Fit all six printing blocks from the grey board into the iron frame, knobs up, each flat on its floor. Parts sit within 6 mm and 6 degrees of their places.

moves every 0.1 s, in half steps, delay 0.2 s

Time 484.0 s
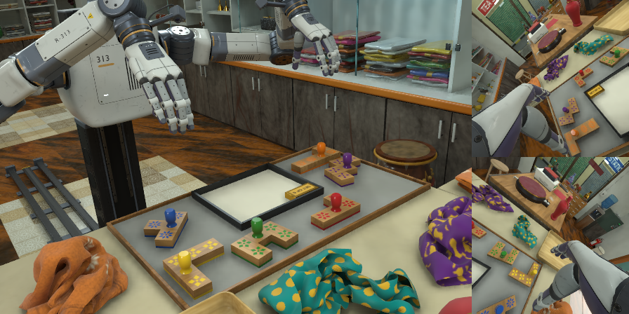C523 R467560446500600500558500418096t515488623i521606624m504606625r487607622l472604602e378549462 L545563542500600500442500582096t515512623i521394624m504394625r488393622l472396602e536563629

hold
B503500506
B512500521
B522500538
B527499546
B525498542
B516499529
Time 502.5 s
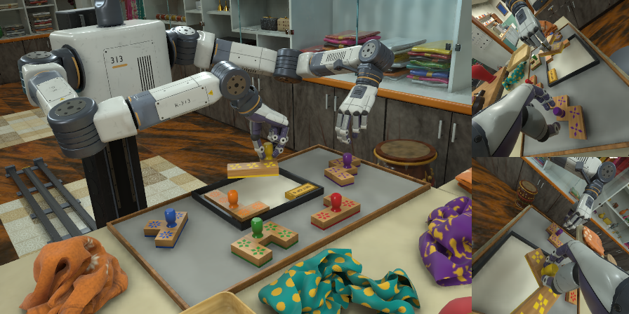C523 R514603504498600498580503559012t516532624i524559626m506559624r490543556l478542551e419566460 L570609532500600500566500575032t515477624i524429625m507429625r490460566l478461560e539575609

R533532559500446500500e563500563
R516560532500468500500e533498534
R507576512499486498500e514498513
R501568502e502512503
R500544500e501512502
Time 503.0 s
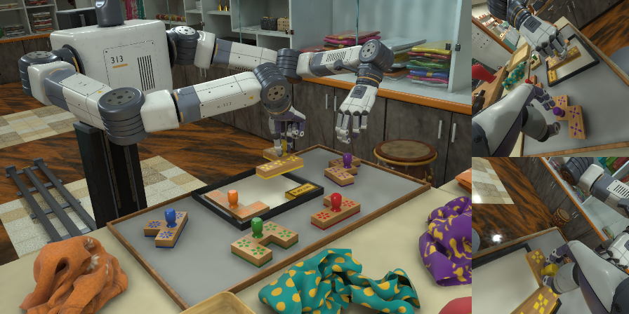C523 R523611519499600497543503590012t516532624i524559626m506559624r490543556l478542551e438567476 L570609532500600500566500575032t515477624i524429625m507429625r490460566l478461560e539575609

R500524500
R500514500500500500500
R500506500
R500502500
R500500500t501511497
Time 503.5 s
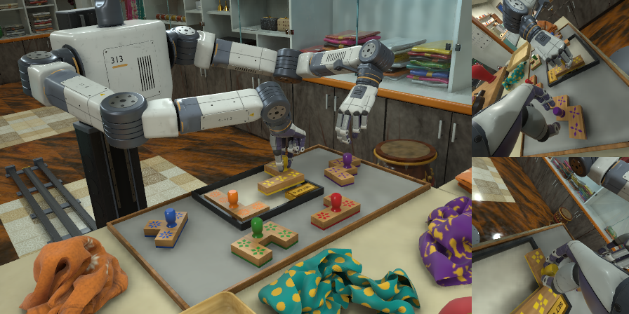C523 R523620519499600497543503590012t516532624i524559626m506559624r490543556l478542551e438569477 L570609532500600500566500575032t515477624i524429625m507429625r490460566l478461560e539575609

hold
hold
R502500499500498500500 L494500490
R505502497502496499500 L489502481
R508506498502494499500 L484512472
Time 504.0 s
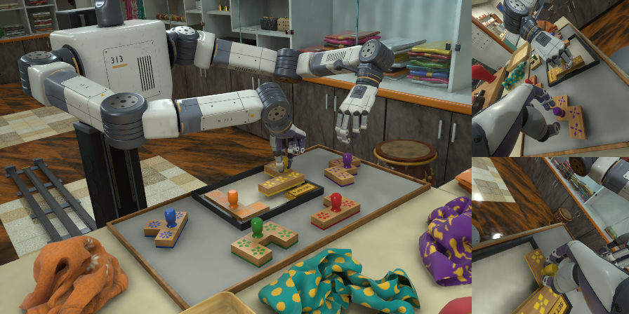C523 R524620519499600497543503590012t516532624i524559626m506559625r490543556l478542551e438569477 L570609532500600500566500575032t515477624i524429625m507429625r490460566l478461560e539575609

R507510496502494499500 L486522476
R503514498 L490520483
R502516499t501508498i499495499m500497499 L496510493
R500512500t500503500i500498500m500499500
R500508500t500499500i500501500m500501500
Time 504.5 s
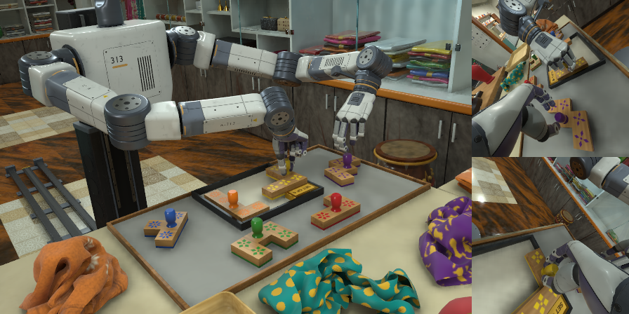C523 R525622518500600499539501592012t516532624i524559626m506559625r490543556l478542551e439571479 L567612527500600500567500575032t515477624i524429625m507429625r490460566l478461560e538576606

Rt500497500i500503500m500503500
Rt500495499i500505499m500505499
Rt500491500i500513500m500511500r500499502l500499501
R500500500t500494500i500513500m500508501r500498506l501498505
R500488500t500497500i499509500r500499504l500499504
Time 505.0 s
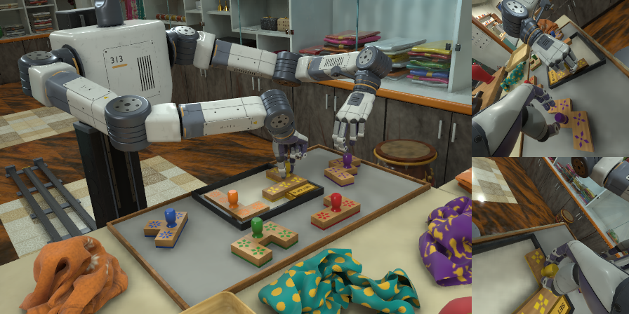C523 R525624518500600499539501592021t515527624i524563625m506564624r490543556l478542551e439572480 L567612527500600500566500575032t515477624i524429625m507429625r490460566l478461560e538577606

R500474500l500499503
R500446496500504500500i499499500r500500502l500500502e499464487
R498428492500510500500i500497500e492450477
R492434477500526500500r500500502l500500502e473454460
R486458459500546500500r500500502e456466447
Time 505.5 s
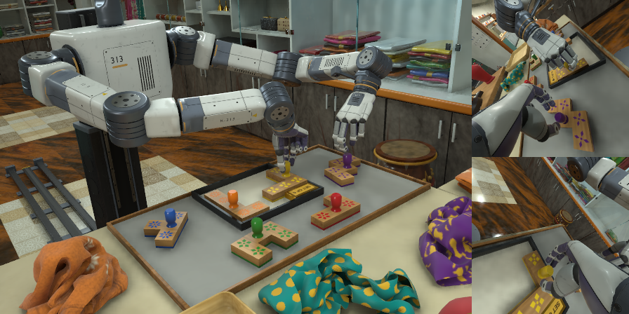C523 R525617518500600498541501591034t515523624i523573625m506571626r490541562l478540556e439569479 L567612527500600500566500575032t515477624i524429625m507429625r490460566l478461560e538577606

R481482437500568500500i500499500r500500502l500500502
R476492424502584499500r500500502
R472498417502594499500l501500501
R471498415502598499500r500499501
R473500416502598499500l501499501
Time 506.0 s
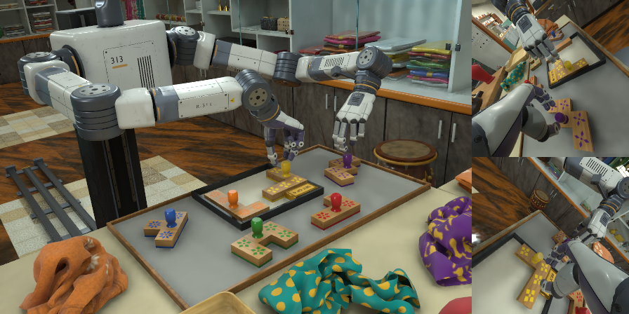C523 R521609505500600498579501562033t515523624i524570625m506571626r490541565l478540559e428560466 L567612527500600500566500575032t515477624i524429625m507429625r490460566l478461560e538577606

R473500416502598499500e454462471
R472502415502600499500e470468483
R472502415500600500500e481476490
R472506415500600500500e487490493
R474504414500600500500e500496500
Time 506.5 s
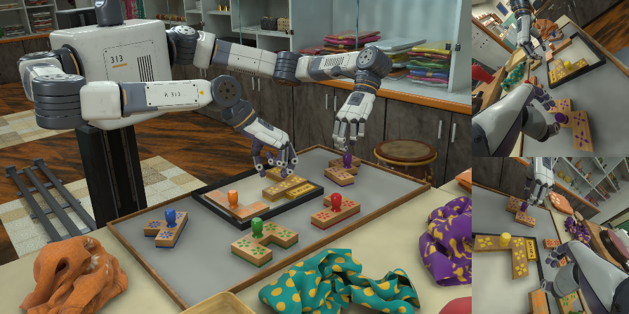C523 R514610485499600500599500486033t515523624i524570625m506571626r490540566l479539560e414551457 L567612527500600500566500575032t515477624i524429625m507429625r490460566l478461560e538576606

R474504414500600500500e513498507
R472510415500598500500e519504510
R473506416498598501500e523502512
R473508419498596501500e533504518
R476508429499584503500
